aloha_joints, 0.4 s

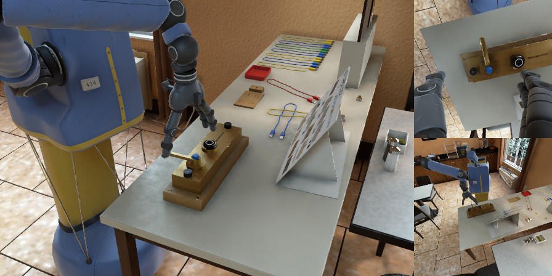R joints 132 27 -113 113 -71 34 84, 659 -65 196, -2 3 -100, -1 100 3, 152, tips 0 -92 177, 15 90 178, -15 90 178. Torso joints 486. Base. Camera 1390 -781 816, -58 63 -52, 74 67 -1
[2.303, 0.477, -1.972, 1.979, -1.242, 0.589, 1.460, 1.00, 0.000, -0.092, 0.177, 0.015, 0.090, 0.178, -0.015, 0.090, 0.178, 0.486, 0.000, 0.000, 0.000]

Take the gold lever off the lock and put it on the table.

[2.323, 0.457, -1.995, 1.975, -1.240, 0.588, 1.472, 1.00, 0.000, -0.092, 0.177, 0.015, 0.090, 0.178, -0.015, 0.090, 0.178, 0.486, 0.000, 0.000, 0.000]
